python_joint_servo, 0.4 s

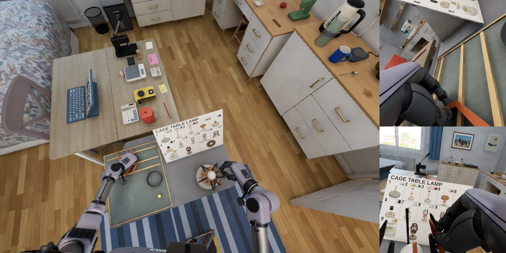R joints -37 4 133 41 -53 -12, 284 -150 275, 8 52 -85, 96 19 20, 0, tips 15 41 124, 21 54 126, 5 53 125, -12 43 56, -28 41 51. L joints -15 22 73 76 -26 -88, 327 386 24, 23 12 -96, -80 59 -12, 0, tips 15 -38 124, 21 -55 125, 5 -45 62, -12 -43 56, -28 -40 51. Torso joints 639. Base. Head 5 69. Camera 216 5 1006, 36 3 -93, 9 -100 0
right.servo_j([-0.649, 0.065, 2.329, 0.717, -0.930, -0.214])
right.gripper.move(0.000)
right.move_thumb(0.015, 0.041, 0.124)
right.move_index(0.021, 0.054, 0.126)
right.move_middle(0.005, 0.053, 0.125)
right.move_ring(-0.012, 0.043, 0.056)
right.move_little(-0.028, 0.041, 0.051)
left.servo_j([-0.259, 0.391, 1.269, 1.331, -0.457, -1.529])
left.gripper.move(0.000)
left.move_thumb(0.015, -0.038, 0.124)
left.move_index(0.021, -0.055, 0.125)
left.move_middle(0.005, -0.045, 0.062)
left.move_ring(-0.012, -0.043, 0.056)
left.move_little(-0.028, -0.040, 0.051)
torso.move(0.639)
base.move(0.000, 0.000, 0.000)
head.move(0.089, 1.199)

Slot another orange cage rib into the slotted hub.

right.servo_j([-0.650, 0.065, 2.318, 0.722, -0.922, -0.223])
right.move_thumb(0.020, 0.063, 0.114)
right.move_index(0.019, 0.032, 0.115)
right.move_middle(0.005, 0.044, 0.120)
left.servo_j([-0.273, 0.394, 1.298, 1.303, -0.457, -1.492])
left.move_thumb(0.022, -0.065, 0.111)
left.move_index(0.019, -0.028, 0.111)
left.move_little(-0.027, -0.040, 0.051)
